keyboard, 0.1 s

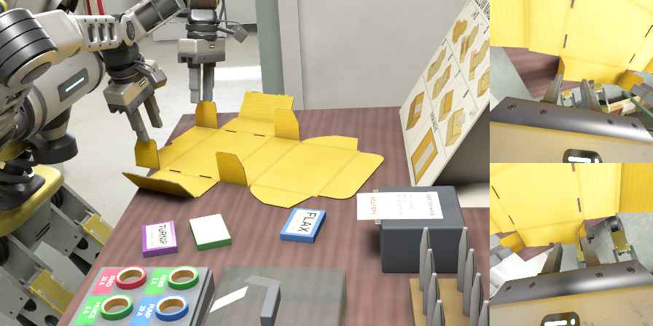R -228 478 1211, 13 97 22, -48 25 -84, 36. L -137 478 1369, -12 97 -21, -48 -24 -84, 36. Base. Camera 1377, -4 42 90, 100 9 0

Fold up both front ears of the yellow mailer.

R> d5 f3 w8 i3 l1 L> a4 f3 s7 k2 j1
